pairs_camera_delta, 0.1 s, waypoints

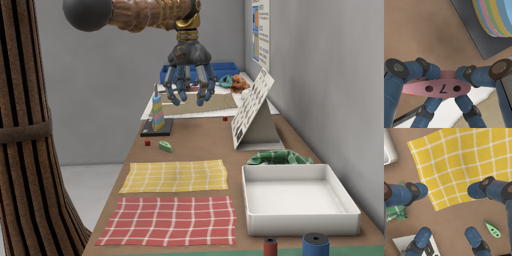R -1 -94 1386, 5 97 25, -47 -20 86, 85, tips 0 -52 179, 51 0 179, 0 52 179, -52 0 179. L -27 -194 2057, 5 96 26, -98 10 -17, 39, tips 0 29 177, 31 2 177, -2 -29 178, -30 -1 177. Base. Camera 522, -4 -97 -26

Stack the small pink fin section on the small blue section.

R: position x=+0 y=+0 z=+0 rotation rx=-0.1 ry=-0.4 rz=-0.2 grip=-1 thumb thumb_x=+0 thumb_y=+0 thumb_z=+0 index index_x=+0 index_y=+0 index_z=+0 middle middle_x=+0 middle_y=+0 middle_z=+0 ring ring_x=+0 ring_y=+1 ring_z=+0 | L: position x=-14 y=-29 z=-10 rotation rx=+0.1 ry=+14.5 rz=+4.2 grip=-15 thumb thumb_x=+0 thumb_y=-12 thumb_z=-6 index index_x=-18 index_y=-11 index_z=-9 middle middle_x=+11 middle_y=+20 middle_z=-10 ring ring_x=+17 ring_y=+10 ring_z=-9
